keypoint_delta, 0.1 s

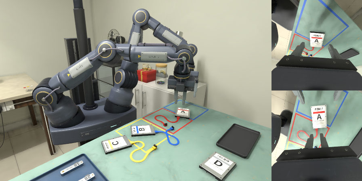R 201 315 699, 5 98 16, 94 0 -33, 23. L 255 320 804, -12 94 -32, 94 0 -34, 84. Camera 1262, -1 35 94, 100 1 0

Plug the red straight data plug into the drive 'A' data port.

done
